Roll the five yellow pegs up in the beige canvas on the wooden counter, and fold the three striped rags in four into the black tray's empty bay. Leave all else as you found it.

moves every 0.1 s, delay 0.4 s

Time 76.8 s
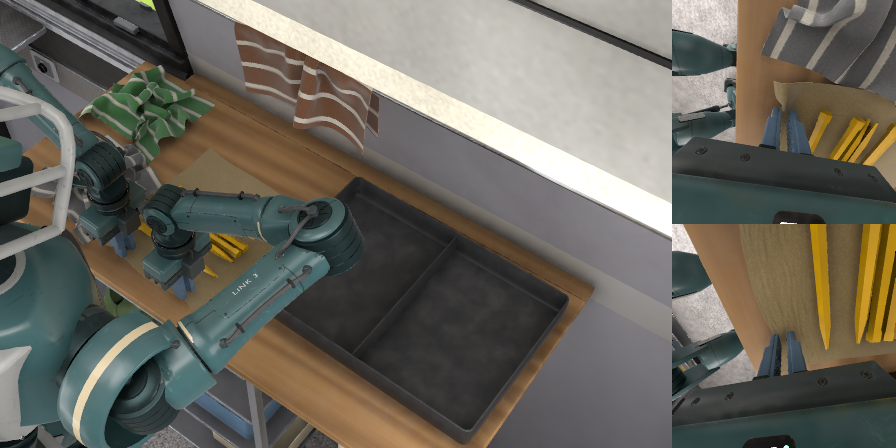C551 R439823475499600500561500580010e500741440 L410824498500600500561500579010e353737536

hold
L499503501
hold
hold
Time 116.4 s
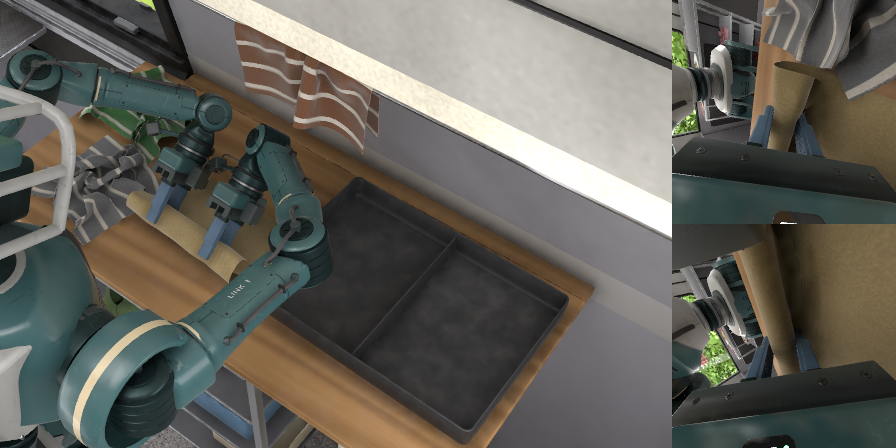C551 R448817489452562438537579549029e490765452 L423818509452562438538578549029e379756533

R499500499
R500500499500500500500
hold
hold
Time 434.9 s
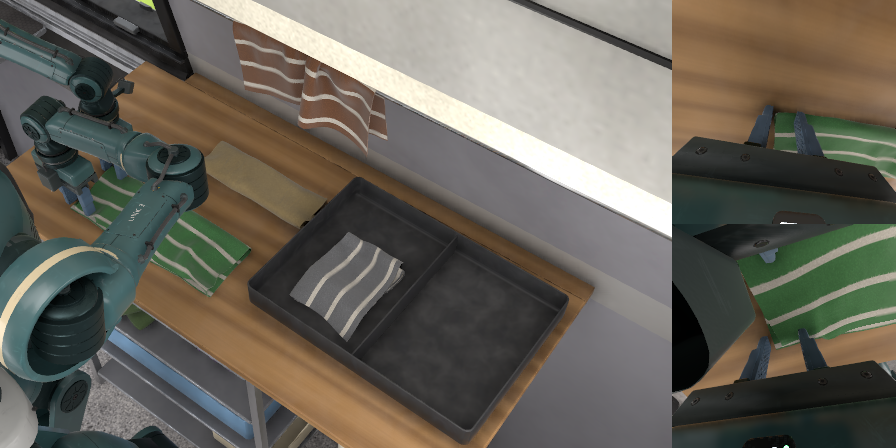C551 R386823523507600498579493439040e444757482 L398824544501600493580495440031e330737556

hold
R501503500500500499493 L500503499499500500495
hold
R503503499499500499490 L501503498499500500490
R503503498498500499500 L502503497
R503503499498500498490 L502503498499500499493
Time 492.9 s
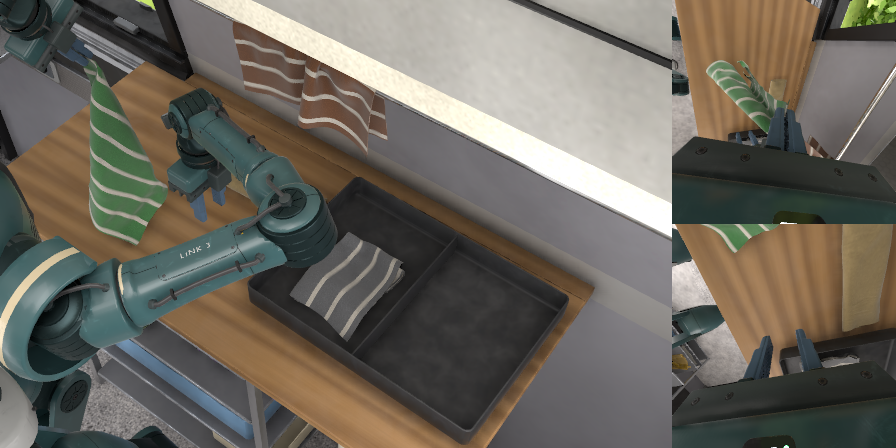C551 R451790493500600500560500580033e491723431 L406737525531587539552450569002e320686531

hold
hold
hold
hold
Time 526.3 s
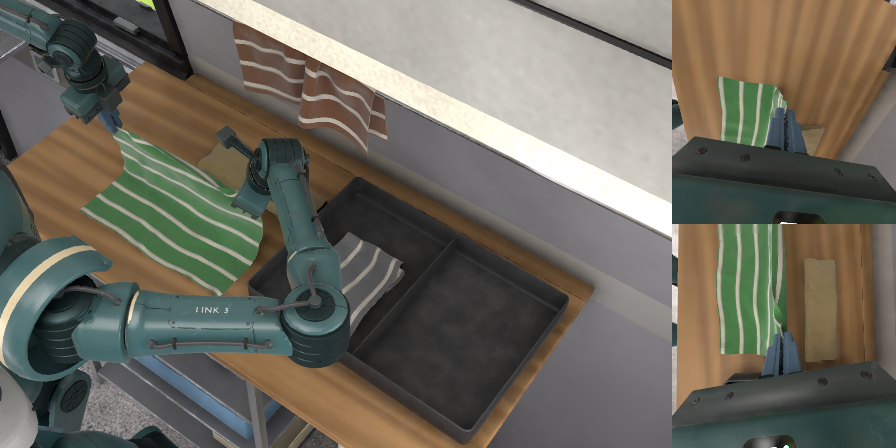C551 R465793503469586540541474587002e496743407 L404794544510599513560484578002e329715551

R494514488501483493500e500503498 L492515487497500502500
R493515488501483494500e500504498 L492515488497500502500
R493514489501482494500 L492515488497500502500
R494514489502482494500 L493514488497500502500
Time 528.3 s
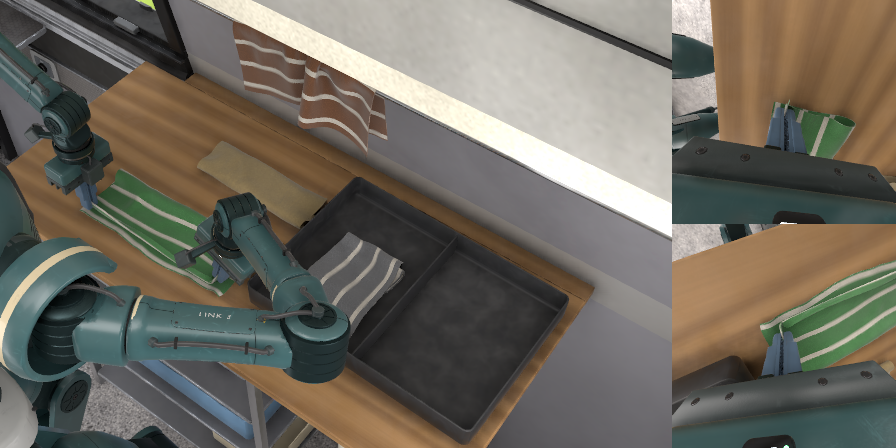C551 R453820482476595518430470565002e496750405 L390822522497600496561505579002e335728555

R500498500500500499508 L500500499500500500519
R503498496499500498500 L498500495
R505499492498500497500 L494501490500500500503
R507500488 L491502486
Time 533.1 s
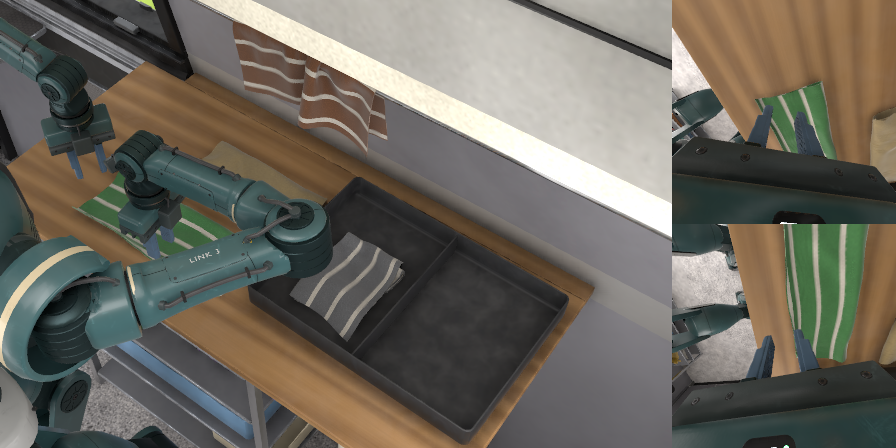C551 R430803484500600500550500586029e490740439 L393806529500600500593500536031e329721553

R490501506500516500500 L504500505500510500500
R491500506500515500500 L504501505500510500500
R495500504500509501500 L503501503
L501500501
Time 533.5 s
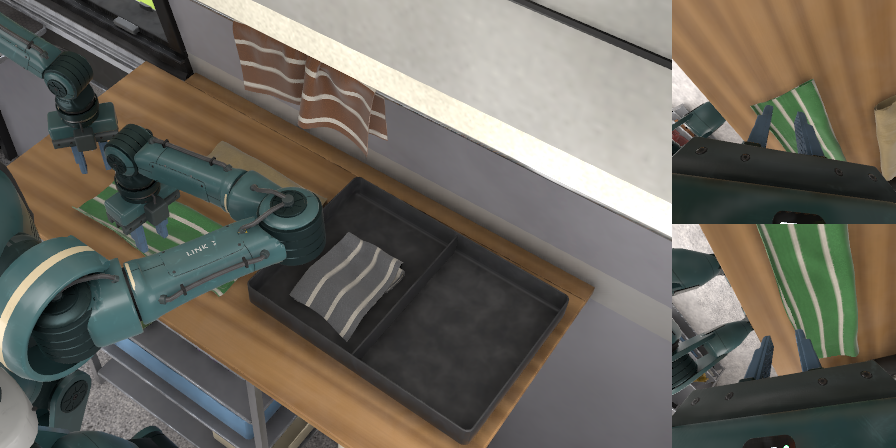C551 R427803487500600500568500574032e488740444 L395806531500600500597500523031e330721553

hold
hold
R496500503500507500500 L501500502500505500500
R492501506500514500503 L503501504500509500500
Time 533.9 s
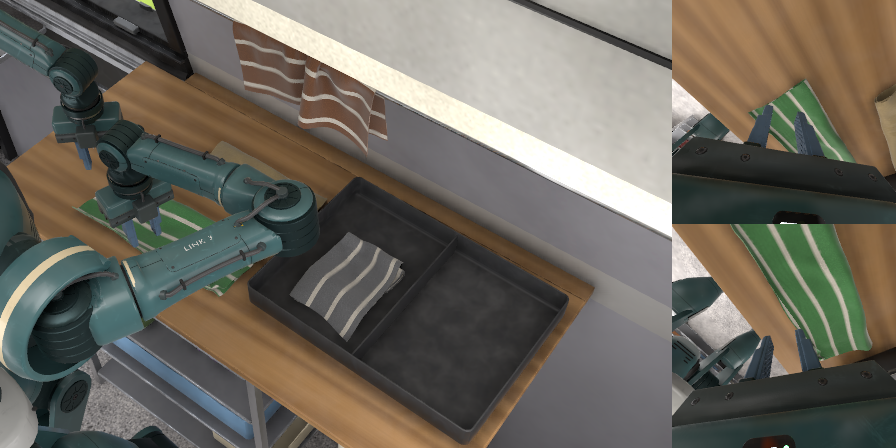C551 R423803489499600500581501558032e486741448 L397807533500600499599500511031e331722554

R490501507500516499500 L504501505500510500500
R490500507500516500500 L504501505500510500500
R490500507500516500500 L504500505500510500500
R490501507500516500500 L504500504500510500500e504497499
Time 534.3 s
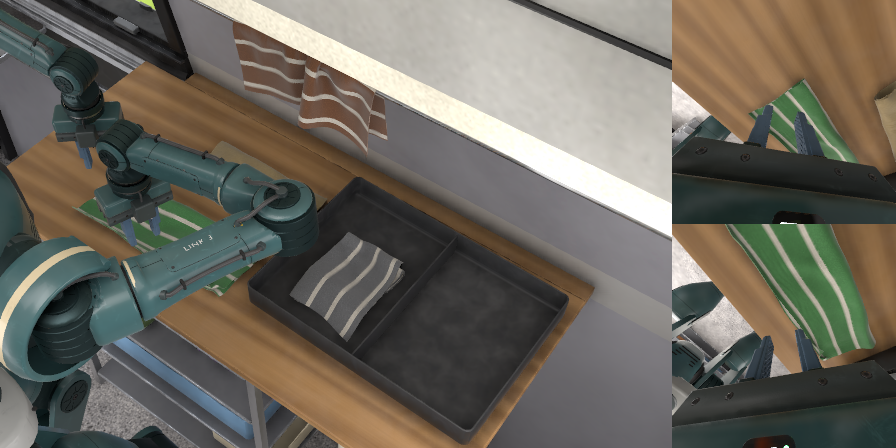C551 R422803490499600500585501552032e486741449 L397806533500600499600500506031e330722554

R490501508500516500500 L503501504500510500500e504498499
R490501508500516500500 L503501505501509500500
R489501508500515500500 L503501505500509500500
R488501508500515500500 L503501504500509499500
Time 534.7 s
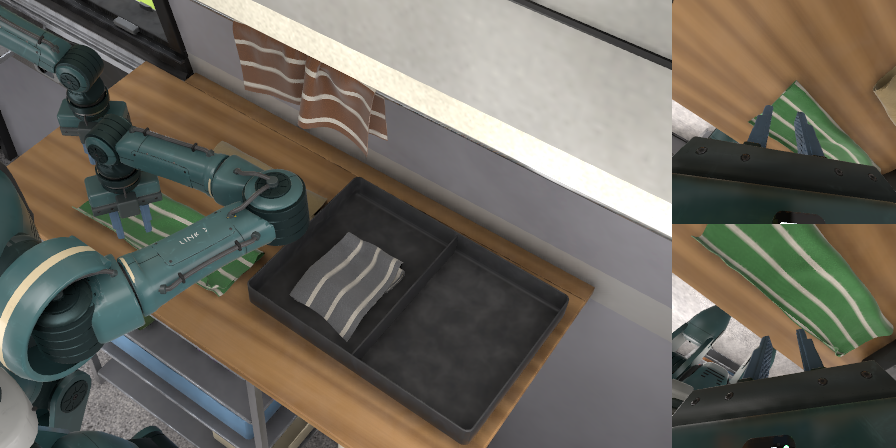C551 R418803493500600500595500530035e482742454 L399807536500600499600500491031e331724554

R488501509500515500500 L503501504500509499500
R489502509500515500503 L503501504500509500500
R489502509501515499500 L503501503499509500500
R489502510501514499500 L503502503498508500500
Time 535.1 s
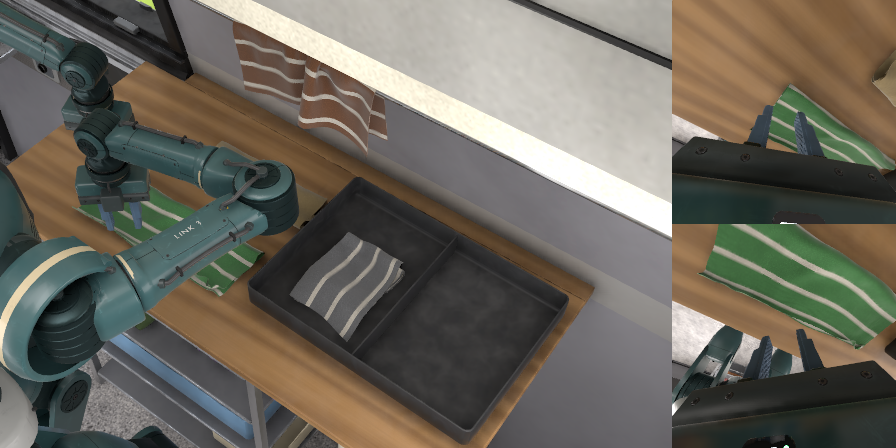C551 R414804496500600500600500509035e479742459 L400807537500600499598500478031e333723554

R488503510500514499500 L503502504498508500500
R488504511500514498500 L503502504499508500500
R489504511500513498500e485497513 L503502503499508499500
R488504511500513499503e485498512 L503502503498507499500
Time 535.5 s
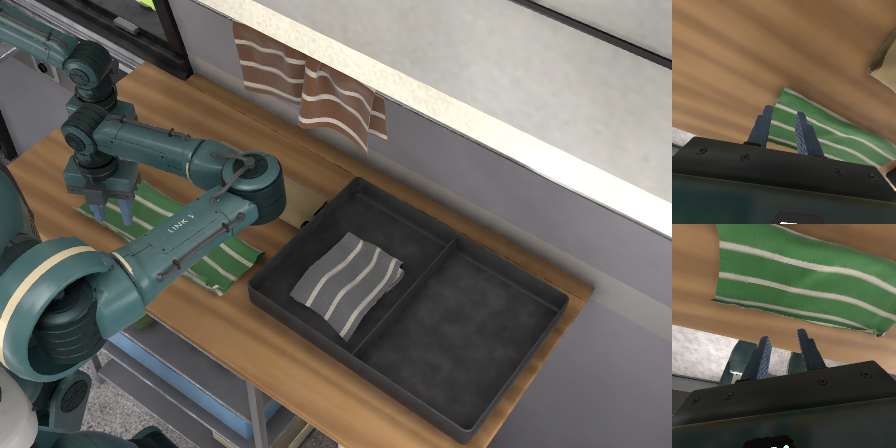C551 R408804501501600501599499483038e474743464 L401808539500600498593499463031e333725554

R488505512500513499500 L503503503498507500500
R487506513500513499500 L502503502499507500500
R487506513501512499500 L502504501499507500500
R487507513501511499500 L501505501499507500500
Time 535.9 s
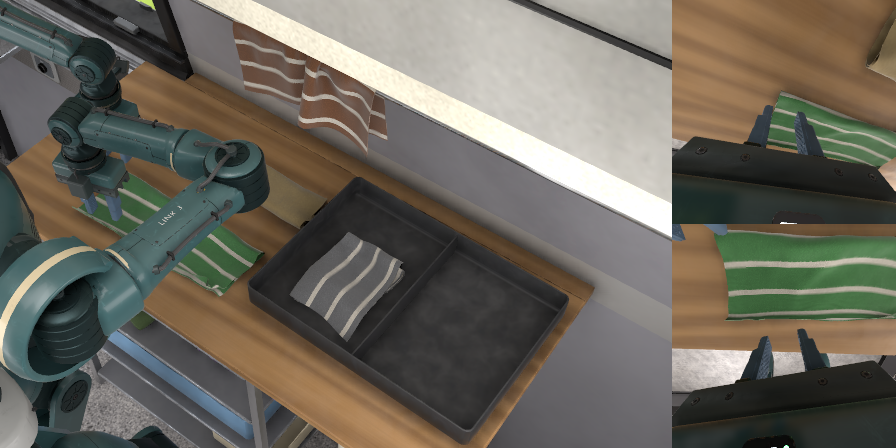C551 R403806505504600500593496463038e468743470 L403809541501600496588497452031e333727555

R486509514500509499500 L501506501499505500500e503500500
R485510515500507499500 L500508500499504499500
R484514517 L500513500
R484517517 L500516500
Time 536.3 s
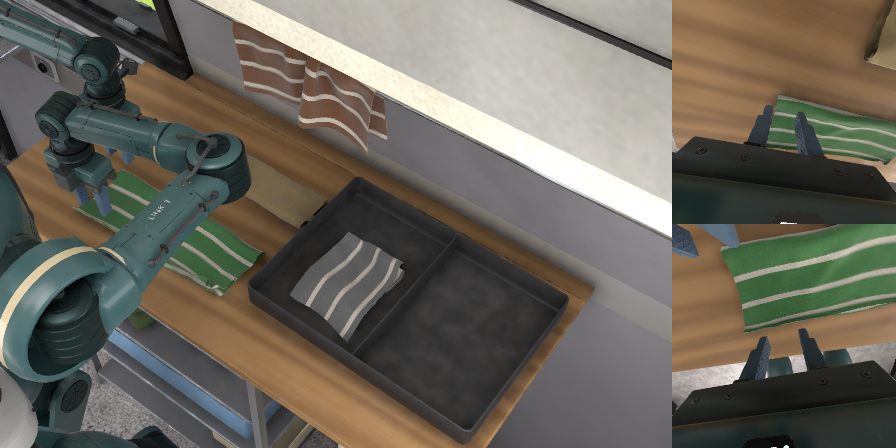C551 R397809511505600500584495446041e461745475 L404810541500600494582496443031e334728555

R490511511 L500511500
R497503504
hold
hold
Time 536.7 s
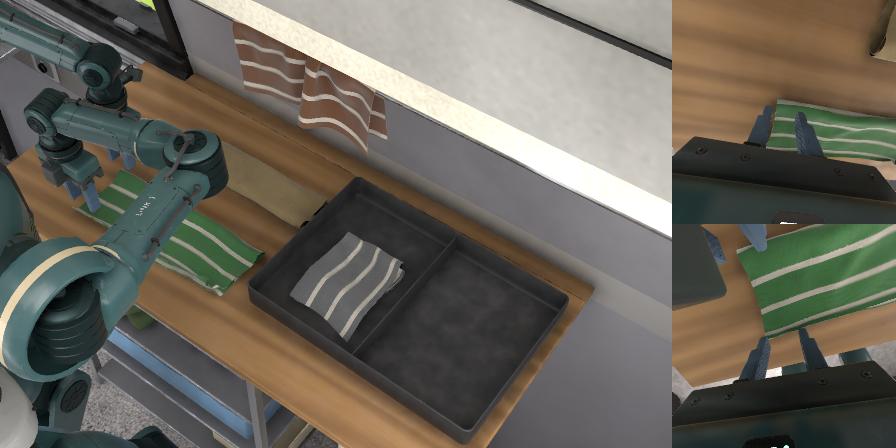C551 R392813517506600499579494439041e452748480 L404814541501600492579495440031e335730555

R502502501 L500503501
R504504503 L501506501501500500500
R505506503 L501508500501500501500
R504507503 L501508500
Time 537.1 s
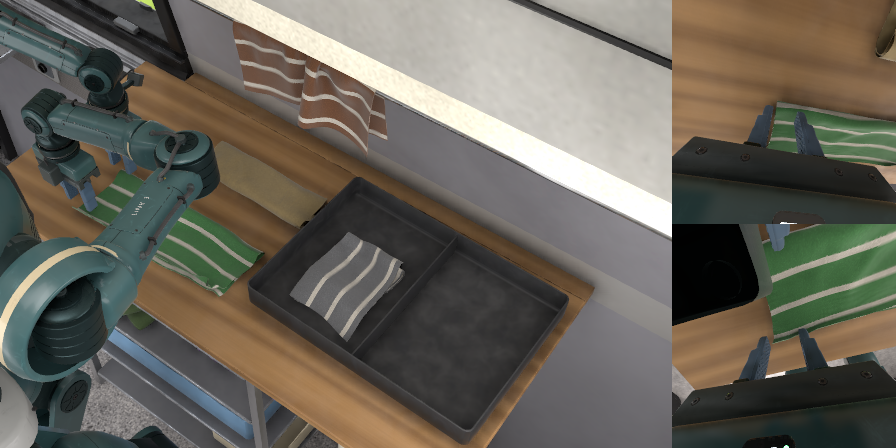C551 R389816520506600499579494439041e448750481 L404817541500600493580495440031e335732555

R502508502 L500508501
R500508501 L500508501
R500507500 L500507500
R500506499 L500505500
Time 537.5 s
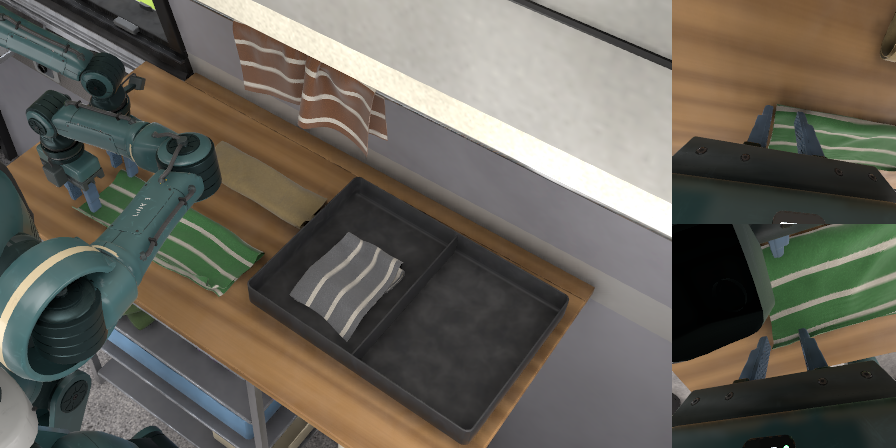C551 R391818521506600499579494439041e449751481 L404819542500600493580496440031e337733555

R500504500 L500504500
R500502500
hold
hold
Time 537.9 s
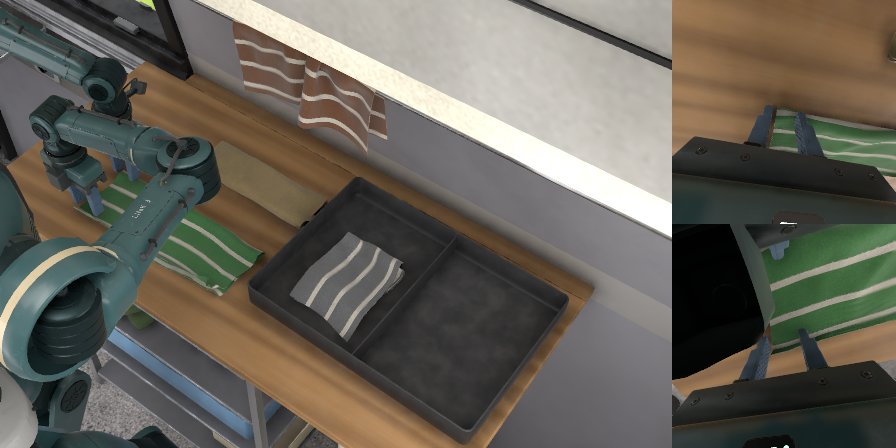C551 R391821521506600499579494439041e448752481 L404822542500600493580496440031e337734555

L500500500
R500501500 L500501500
R500502500 L500503500
R500503500 L500504500
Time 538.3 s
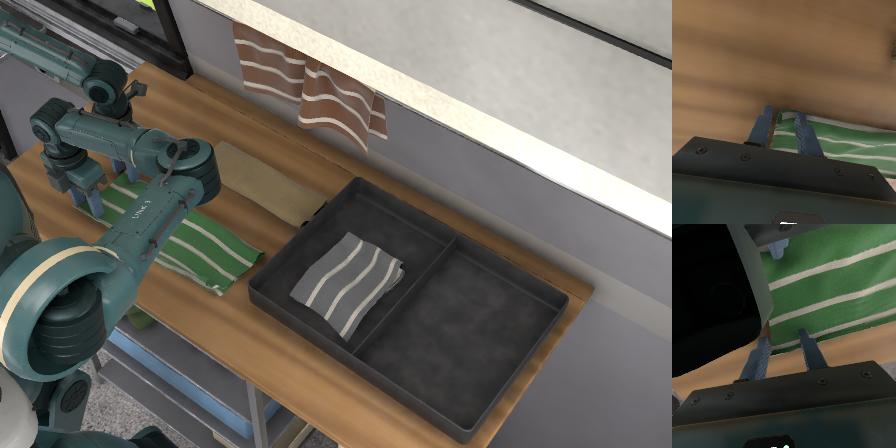C551 R391822521506600499579495439041e448753480 L404823542500600493580496440031e338735555

R500504500 L500503500
R501504500 L500503500
R501504500 L500504500
hold
R501503500499501500500
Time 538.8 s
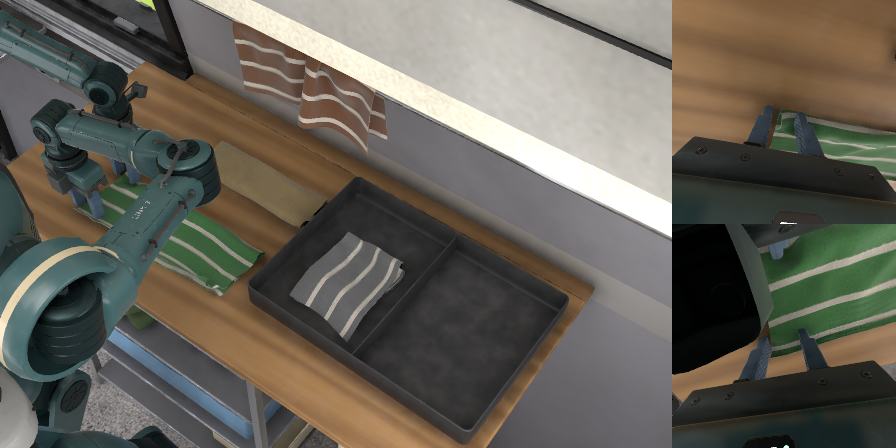C551 R391823521506600499579495439041e448754480 L404824542500600493580496440031e338735555

L500503500
hold
hold
R501503500500500499492 L500503500500500500496
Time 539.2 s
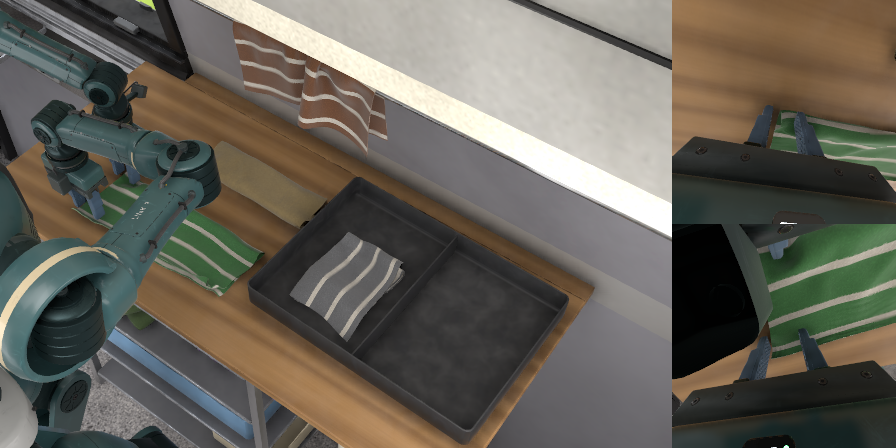C551 R391823521506600499579495439041e449754480 L404824542500600494580496440031e338736555

hold
R502503499499500499490 L500503499499500499495
R502503499498500499500 L501503499
R502503499498500498492 L500503499499500500493
L500504499499500499500
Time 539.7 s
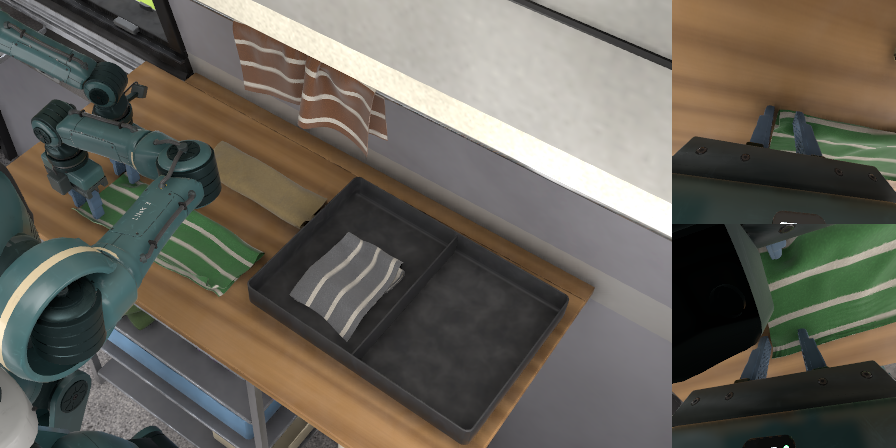C551 R391823521506600499579495439035e449754480 L404824542500600494580496440027e338736555

R503503499499500498493 L500503499499500499495
R503503498498500497500 L501504499499500499500
R502503499497500497494 L501503499499500499495
R503503499497500496500 L501503499499500498500
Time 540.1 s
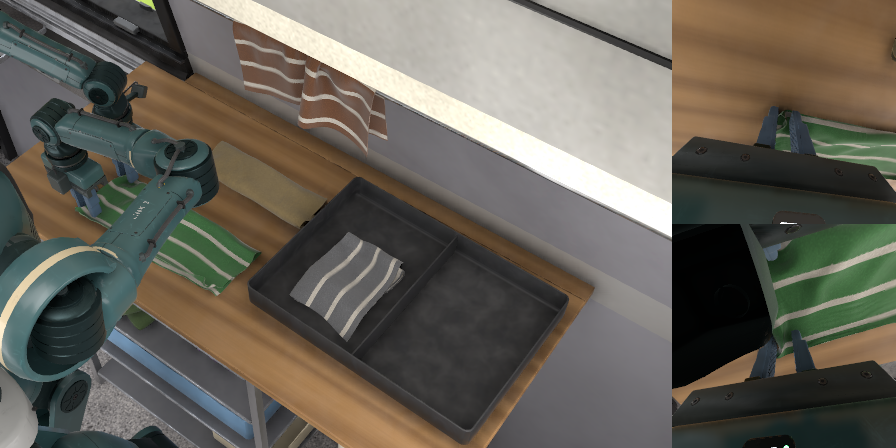C551 R391823521507600497579493439022e448754481 L405824541501600492580494440017e337736556

R503503498497500496495 L501503499499500499495
L501503499
R503503498
L501503500
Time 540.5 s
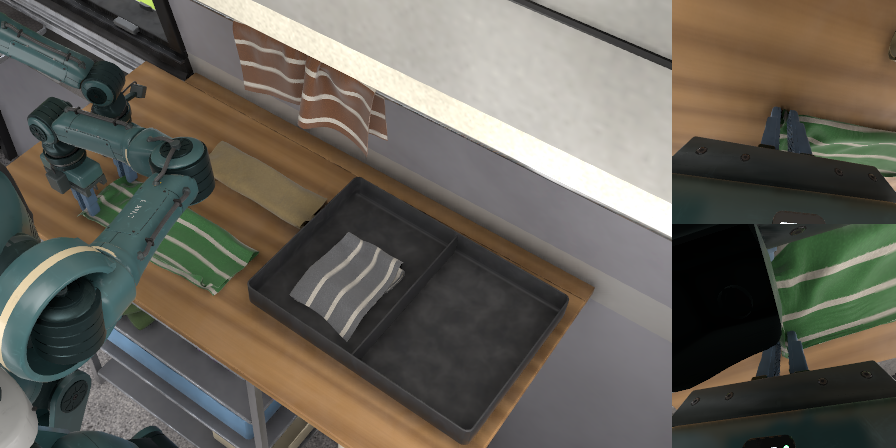C551 R391823521511599495579488440012e446754481 L405824541503600491579492440011e337736556

R503503498
hold
hold
hold
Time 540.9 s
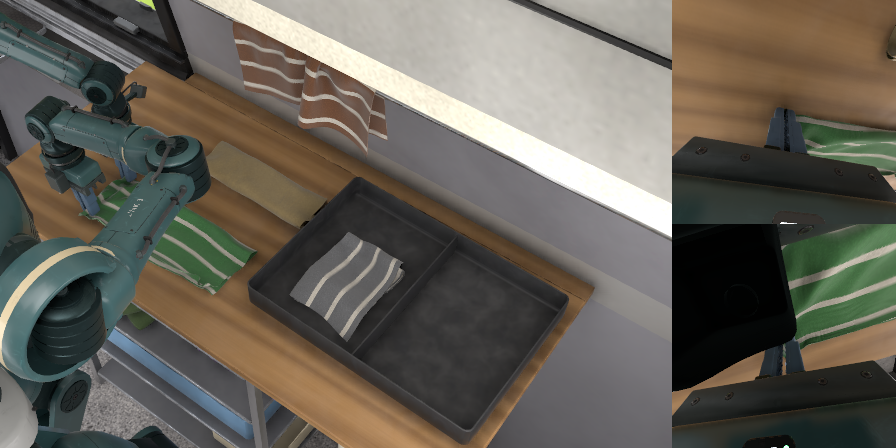C551 R392823521513599493579485440006e445753482 L405824541504599491579491440003e336737556

R502503499499500500497
R502502499 L501502500
hold
hold
hold
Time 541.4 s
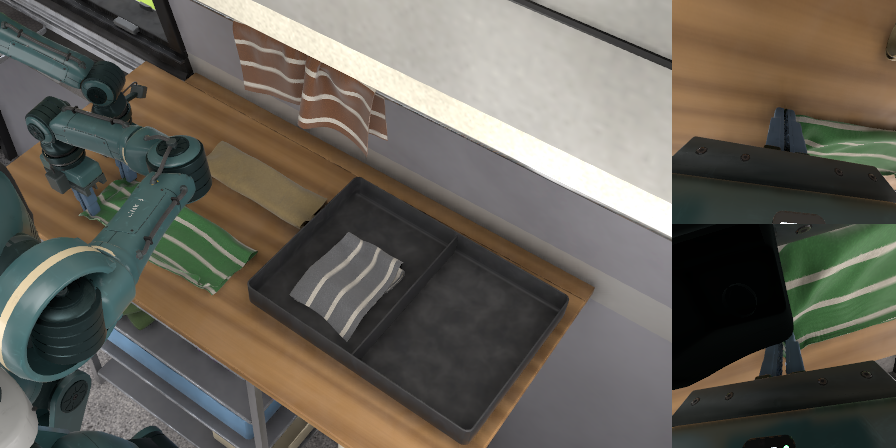C551 R392823520513599493579485440006e445753482 L405824541504599491579491440003e336737556

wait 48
L500500500
hold
hold
hold
L500501501
hold
L500502501
hold
hold
hold
hold
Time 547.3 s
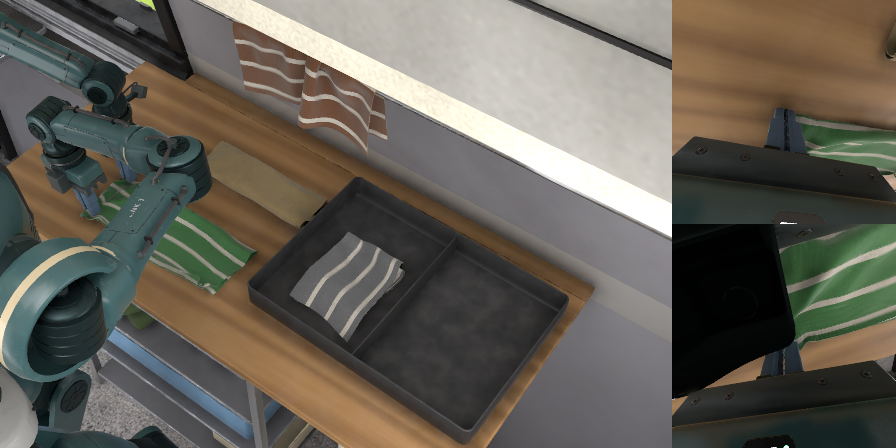C551 R392823520513599493579485440004e445753482 L405824540504599491579491440003e336737556

hold
hold
hold
hold
hold
hold
hold
hold
hold
hold
hold
hold
hold
hold
L500502501500500500500
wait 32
R501500499501500501500 L500500500501500501500
R501497500503501503500 L500498500501500502500
R502494500503501504500 L501494500502500502500
R502491499503500504500 L502490499502500502500
R503488498502500503500 L503487498
R503487498502500503500 L504485497501500501500
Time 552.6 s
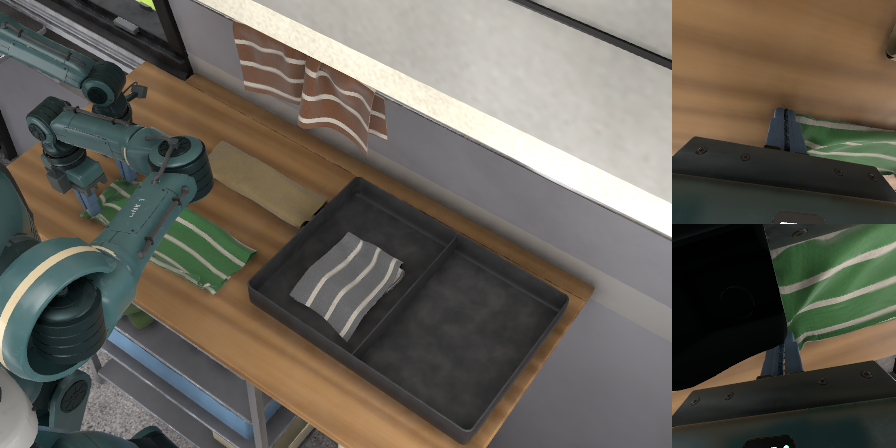C551 R392822520513599494579486440004e446753482 L405824540504599491579491440003e337737556

R503486498502500503500 L504484497
R503487498 L503486497500500501500
R502492499 L501492499
hold
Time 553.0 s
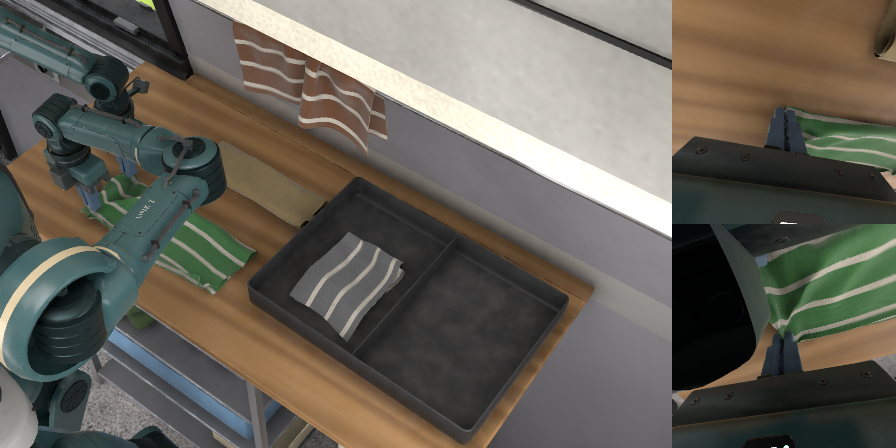C551 R394818520507600498579493439003e451752480 L406819540501600493579495440003e338734555

L500500500
hold
R501500500 L501499499
R503494498 L503494498
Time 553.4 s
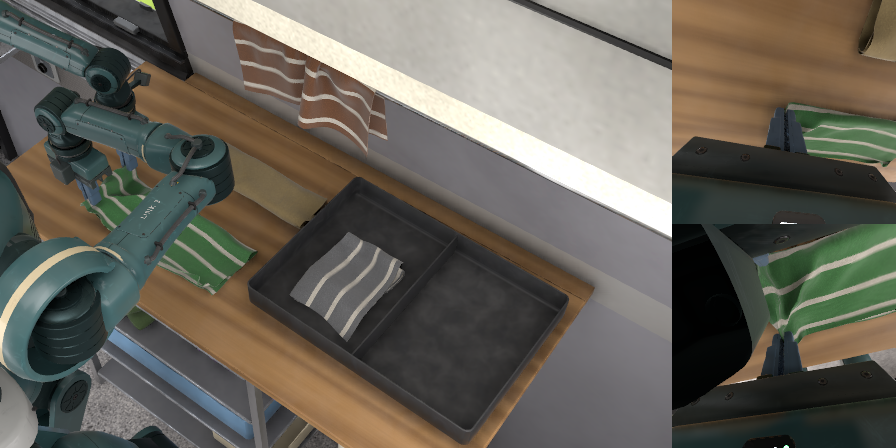C551 R395813519505600500579496439003e454749478 L407814539500600493580496439003e339732555

R507487496501500501500 L507487496
R509483494 L509483494e508489497
R510483493500499500500 L510483493
R511484492 L511484492
R513484492 L513485491
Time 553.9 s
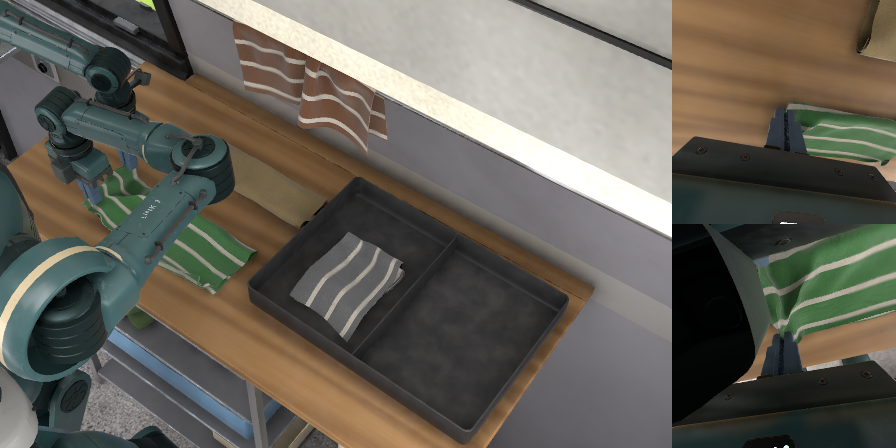C551 R395813519505600500579496439003e455749478 L408814539500600493580496440003e339731555

R514486491 L515485490
R515488490 L516487489
R516489489 L517489487
R518490487e518491486 L519490486e520493492
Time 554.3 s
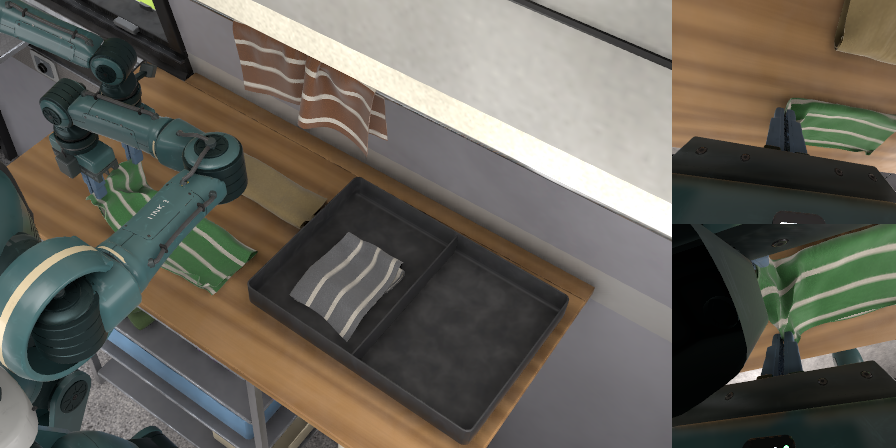C551 R400805516505600501580497439003e460745475 L412806536500600493580496439003e343727553

R520491486 L521490485
R521491486 L522491484
R521493485 L522493484
R521495485 L523495483
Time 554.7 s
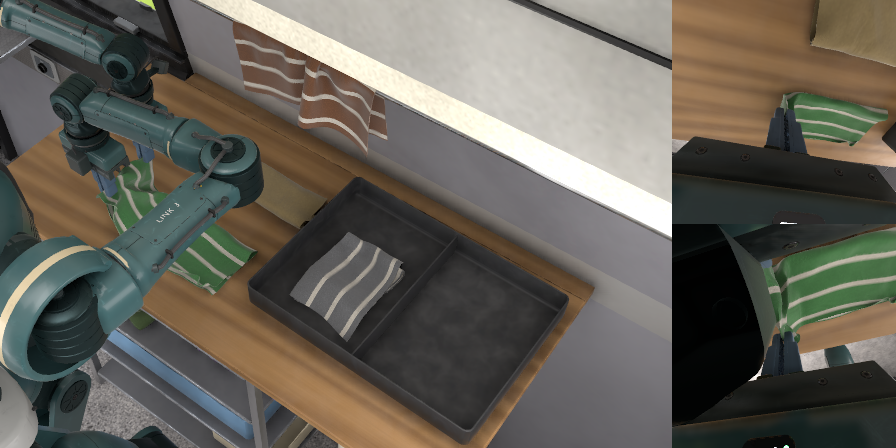C551 R406799511505600501580497439003e467742470 L419800531500600493580496440003e349725551

R521498485 L523498483
R521501486 L522501484e523499487
R521505486 L522504484
R521507485 L522507485
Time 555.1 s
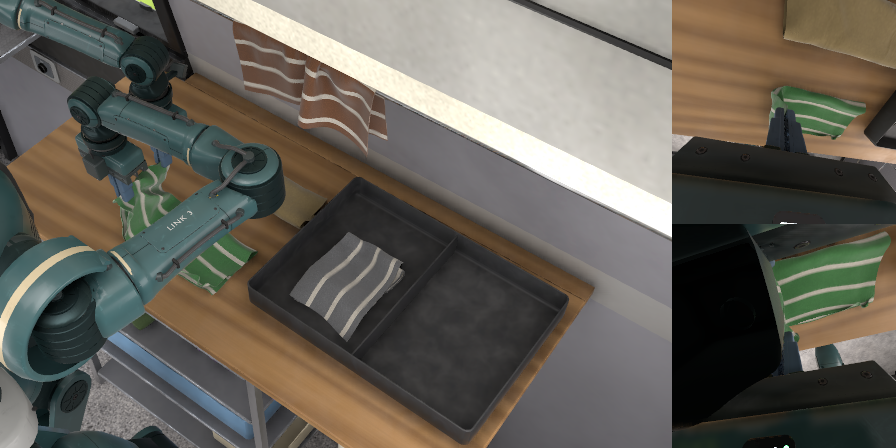C551 R415796505505600501579497439003e475739463 L429796524500600493580496440003e359723547

R520510486 L521510485
R519511487 L520511485
R518512488 L519512486
R517512488 L517512488
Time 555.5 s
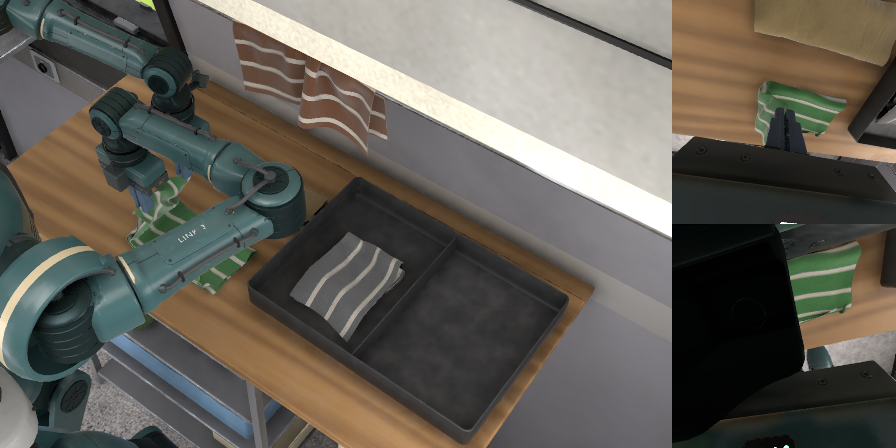C551 R424796499505600501580497439003e482740454 L439796517500600493580496440003e369724542

R515513490e508502483 L515513489
R513514491 L514514490
R512514492 L513515491e514507487
R511515492 L511516492e513508488
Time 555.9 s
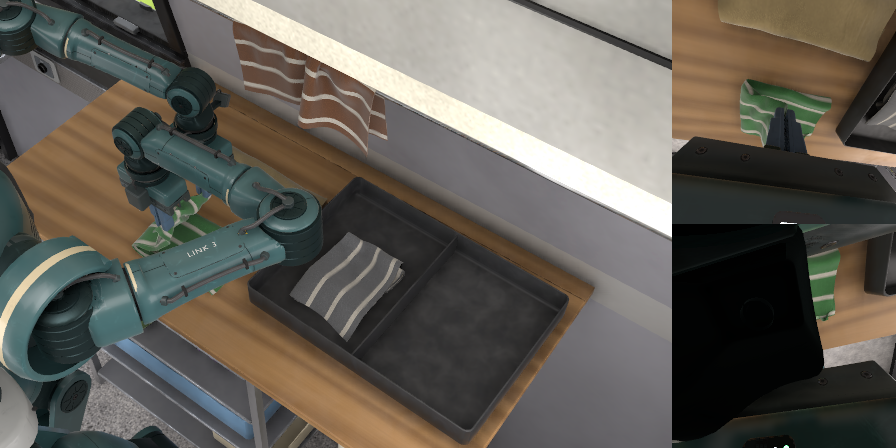C551 R433801493505600501579497439003e488742445 L447801510499600493580496440003e378729536

R510515494 L510516493
R508514495 L508515495
R504508497 L505508497
R501502499 L501502499
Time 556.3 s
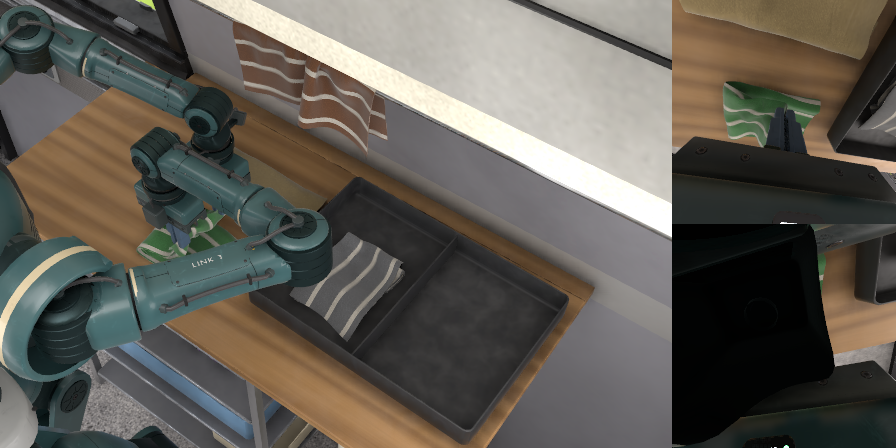C551 R439807488505600501579497439003e491744437 L454807506499600493580496440003e385733530

hold
hold
R502502498 L503502498
R503504496 L505505495
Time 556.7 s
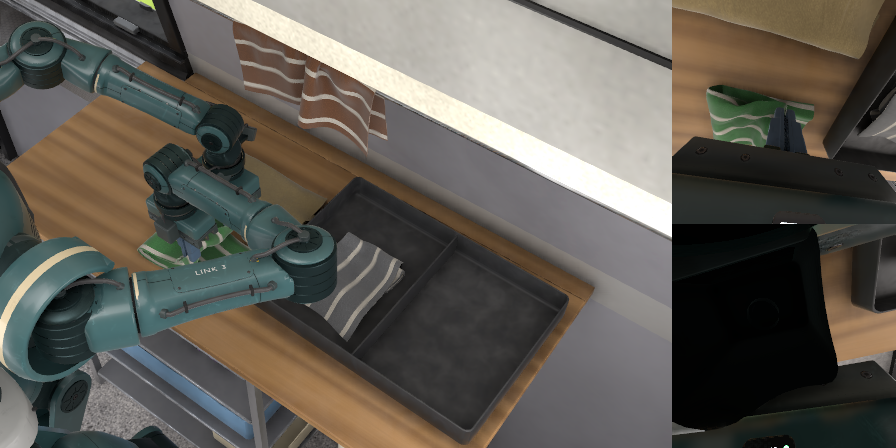C551 R442812486504600501579497439003e492747434 L457813503499600493580496440003e388737527

R504506495 L506507494
R504507495 L506507494
R505507495 L506507494
R505507495 L506508494
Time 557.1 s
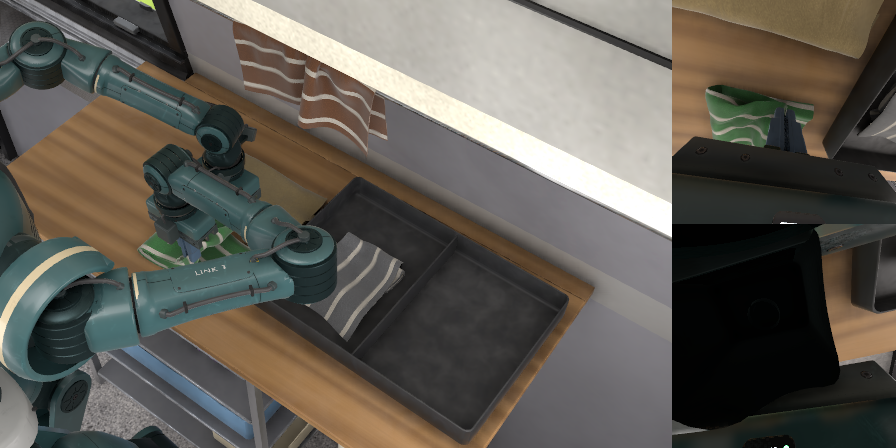C551 R442812486505600501579497439003e492747433 L457813503500600493580496440003e388737527

R505508495 L507509494
R505508495 L506509494
R505507495 L505508496
R504506496 L504506497
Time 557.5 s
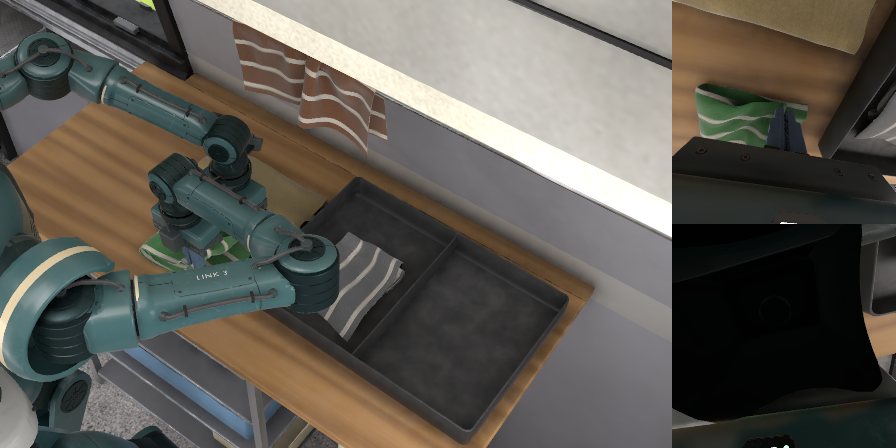C551 R444815484505600501579497439003e493748430 L460816500499600493580496440003e391740523

R502504498 L503504498
hold
R500501500 L500500500
hold
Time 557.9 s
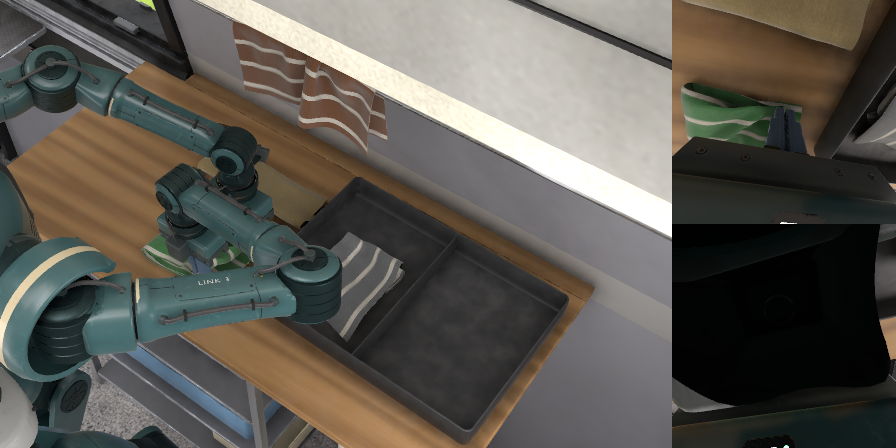C551 R446818482505600501579497439003e494750427 L462819498499600493580496439003e393743520

R500501500500500500510 L500500500501500500507
R500500500500500500508
R501500499500500500518 L501499499500500500510
R503499498 L502499499
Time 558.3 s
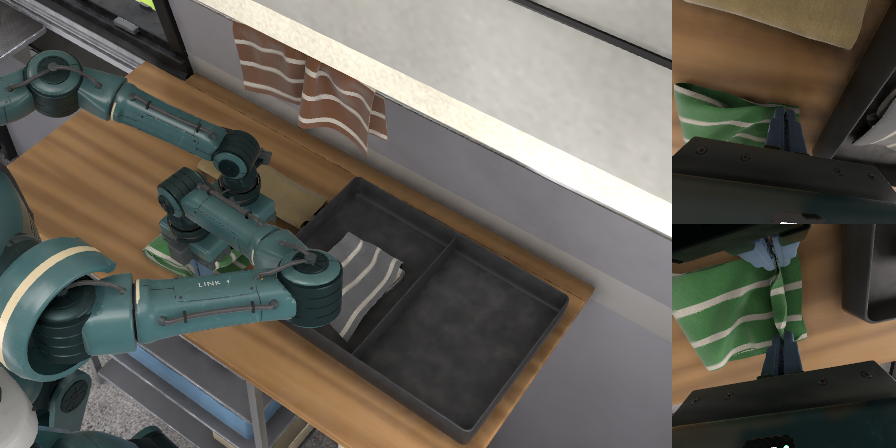C551 R447819481505600501579497439003e494750426 L463821497499600493580496439003e394744519

R504499498 L503499498
L502500498
R502500499 L502500499
R507500495 L505500497
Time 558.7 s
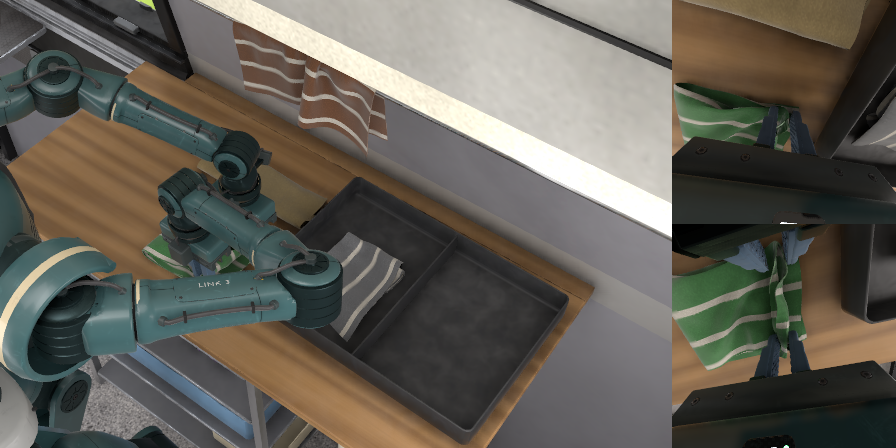C551 R447819481505600501579497439019e494750426 L463820497500600494580497440018e394744519

R513500490 L509499493
R515499488 L511499490
R514498489 L509499492e506512488
R508499494 L505499496e503511494
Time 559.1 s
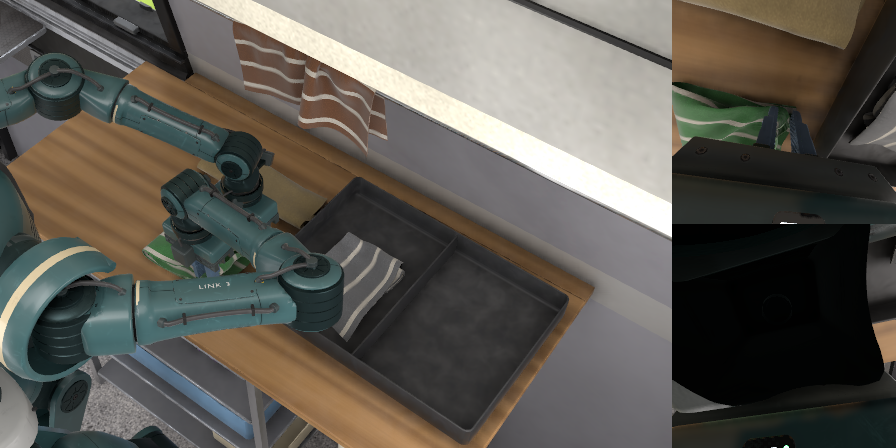C551 R448819480505600501579497439021e494750425 L464820497500600494580497440018e395745518

L501500500
R500500500
hold
R500498500 L500498500
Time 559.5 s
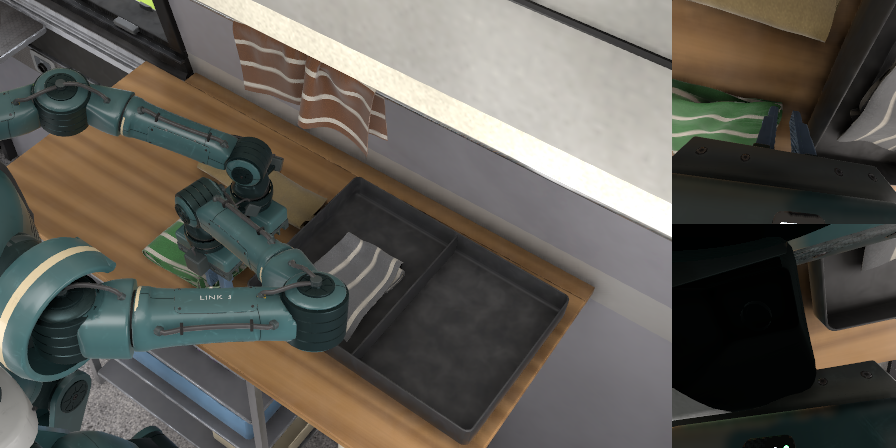C551 R455819475504600501579497439021e496749416 L469820493499600494580497439018e397748512

R500488500 L500487500
R500478500500500500503 L500476501
R499476500 L498472503
R498480501500500500503 L494474505
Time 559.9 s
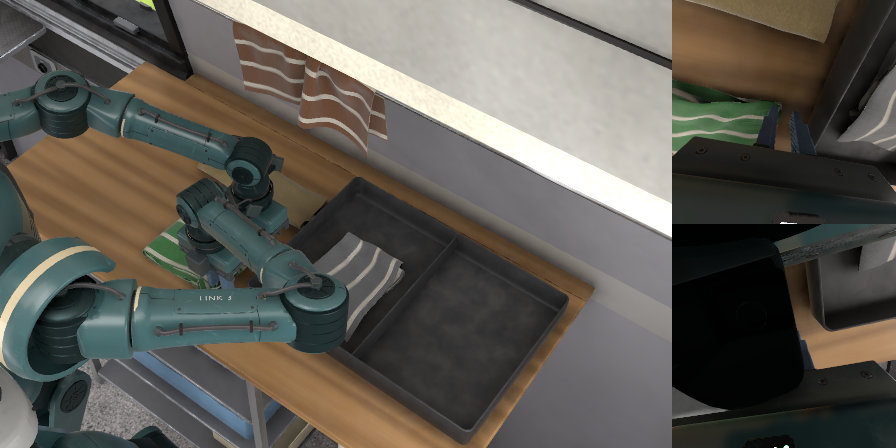C551 R455819475505600501579497439021e496749416 L469820493500600494580497439018e397749512

R496483503e500490505 L487475511
R494485505500500500503e500490508 L480476517
R491487506 L474477523e476480532
R490490506 L470479525500499500503e473482533
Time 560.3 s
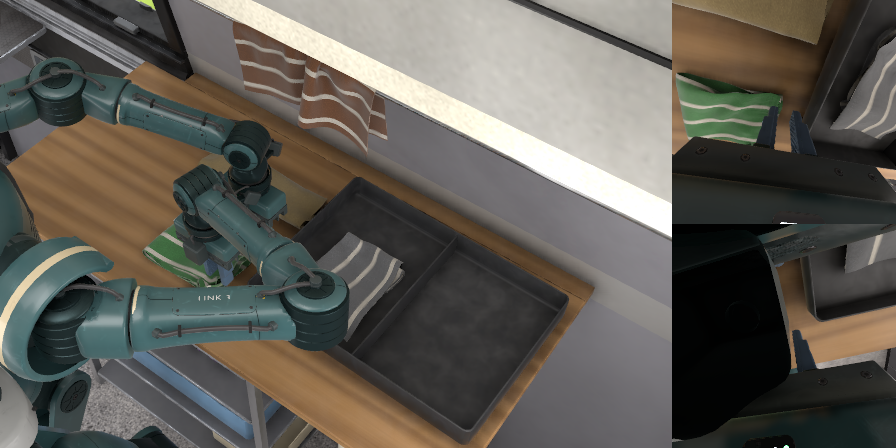C551 R454810475505600501579497439026e496746415 L468810494500600494580497439018e397744514

R490494507 L470483524500497501500e472484529
R490497507500500500505 L472487522500494501500
R490499508 L472490521501489501500
R491500509 L472490520501486500500
